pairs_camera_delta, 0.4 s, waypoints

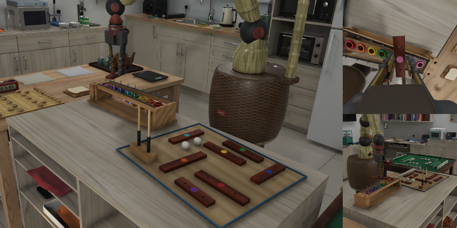R -249 -203 1513, -4 92 38, -92 -17 34, 33. Base. Camera 607, 5 -92 -38

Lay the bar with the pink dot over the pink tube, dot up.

position x=-58 y=-28 z=+93 rotation rx=-0.6 ry=+14.3 rz=+6.4 grip=-32
